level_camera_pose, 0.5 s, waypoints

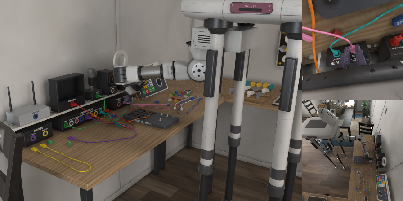R -146 603 1887, -46 83 32, -56 0 -83, 16. Base. Camera 665, 0 30 95, 100 -1 0
R464651722454583532444500417016 B500500500

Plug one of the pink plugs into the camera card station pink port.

R463654722454583532444500417000
